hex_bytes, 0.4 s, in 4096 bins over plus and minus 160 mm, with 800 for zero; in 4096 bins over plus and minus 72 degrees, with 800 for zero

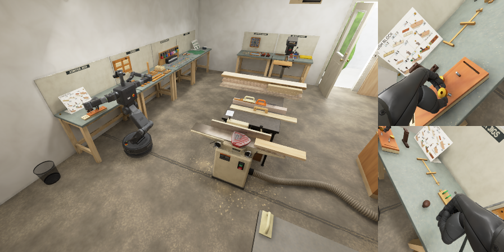R -1074 1222 2895, 0 100 0, -100 0 -3, 0, tips 21 44 80, 17 48 125, 6 44 75, -10 40 67, -22 38 60. L -1431 1358 2313, 0 100 0, 77 0 -64, 20, tips 14 -28 124, 23 -63 125, 6 -64 125, -10 -43 56, -22 -41 51. Base. Camera 2289, -1 59 80, 100 1 0

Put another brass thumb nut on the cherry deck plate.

800800800800800800FFF800800800800800800800800800800800800800800800836800873800800800F27800800800800800800800800800800800800800800800800800800
